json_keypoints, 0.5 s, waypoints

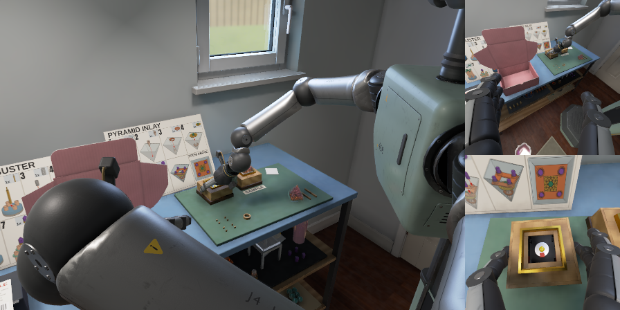R 580 -470 60, 45 -50 -75, -73 -68 2, 96, tips 0 -59 145, 23 79 145, 0 55 147, -23 79 145. L 580 235 418, 13 -86 -49, -99 -15 -1, 126, tips 0 76 145, 23 -74 147, 0 -74 147, -23 -74 147. Base. Camera 378 642 750, 11 -89 -44, -99 -13 2
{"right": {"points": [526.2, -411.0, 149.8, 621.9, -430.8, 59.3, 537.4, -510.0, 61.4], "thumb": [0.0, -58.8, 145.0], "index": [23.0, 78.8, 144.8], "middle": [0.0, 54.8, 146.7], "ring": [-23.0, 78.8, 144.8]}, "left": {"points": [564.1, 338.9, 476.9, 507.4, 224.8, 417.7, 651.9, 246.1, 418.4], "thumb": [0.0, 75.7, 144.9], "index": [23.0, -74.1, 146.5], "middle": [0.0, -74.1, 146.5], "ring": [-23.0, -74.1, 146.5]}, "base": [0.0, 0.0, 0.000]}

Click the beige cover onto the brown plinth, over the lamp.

{"right": {"points": [526.5, -410.4, 133.1, 616.5, -435.3, 42.4, 542.9, -504.3, 44.4], "thumb": [0.0, -29.0, 144.2], "index": [23.0, 78.5, 144.9], "middle": [0.0, 10.5, 139.8], "ring": [-23.0, 78.5, 144.9]}, "left": {"points": [563.2, 340.2, 477.0, 506.5, 226.1, 417.7, 651.0, 247.4, 418.6]}, "base": [-0.1, 0.1, 0.000]}
